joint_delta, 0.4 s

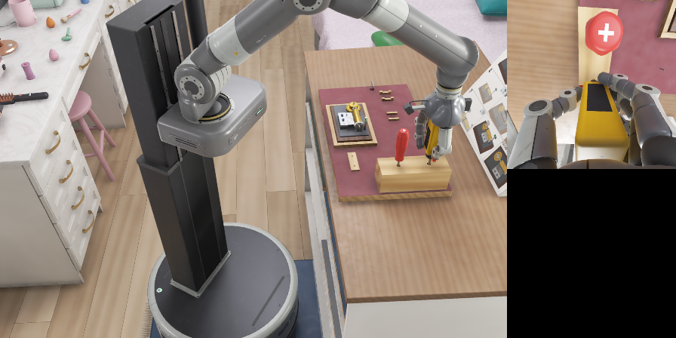R joints -7 41 21 88 -34 64 -106, 630 228 161, 0 0 -100, -52 85 0, 36, tips 0 -25 174, 30 19 176, 0 34 179, -30 20 176. Torso joints 832. Base. Camera 776 -868 1066, -41 61 -68, 86 51 -6

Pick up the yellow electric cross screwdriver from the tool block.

R500492501498499511495485t500516494i500498500m500475494r500496499 B500500500
